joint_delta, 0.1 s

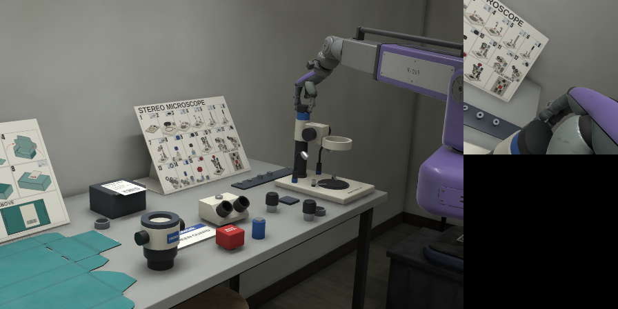R joints 39 94 164 11 -59 -17, 659 -430 265, -1 1 -100, 91 -41 -1, 39, tips 14 20 122, 24 75 123, 6 74 123, -8 30 73, -16 31 64. Torso joints 700. Base. Camera -48 1162 530, 51 -82 -24, -85 -53 3

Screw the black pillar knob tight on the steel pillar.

R443500495238484941485t503515496i499490498m499491498r500499496l501499496 B500500500
